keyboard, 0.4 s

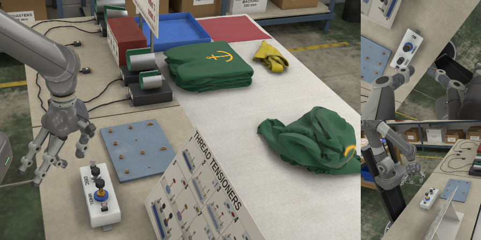R -251 782 893, 0 100 0, -67 0 -74, 30, tips 0 -28 176, 30 125 157, 0 26 178, -30 125 157. Base. Camera 1872, 3 59 81, 100 -5 0

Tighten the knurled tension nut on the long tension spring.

esc
